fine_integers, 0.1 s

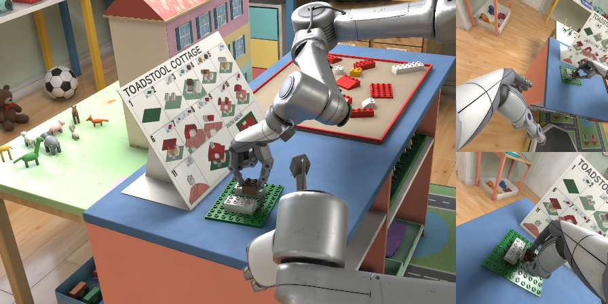R 639 -98 59, 0 0 -100, 91 -42 0, 13, tips 15 31 134, 17 72 135, 7 49 67, -11 47 60. L 603 299 176, -53 -63 -57, -83 25 50, 104, tips 9 10 133, 25 -112 135, 6 -113 135, -11 -113 131. Base. Camera 719 974 716, -3 -88 -48, -100 7 -7
63915,-9773,5898,26484,16860,-30,1339,1535,3078,13369,1676,7191,13531,708,4882,6749,-1071,4679,6017,60330,29857,17584,15040,-15785,1183,10370,876,994,13308,2490,-11245,13485,650,-11257,13531,-1136,-11314,13133,0,0,0

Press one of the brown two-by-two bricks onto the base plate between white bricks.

63884,-9802,5924,26506,16838,-35,37,2434,6073,12271,2076,4291,12431,710,4806,6810,-1070,4615,6046,60347,29866,17585,15036,-15780,1183,10370,877,991,13309,2492,-11246,13485,650,-11256,13531,-1137,-11314,13133,-10,-5,3
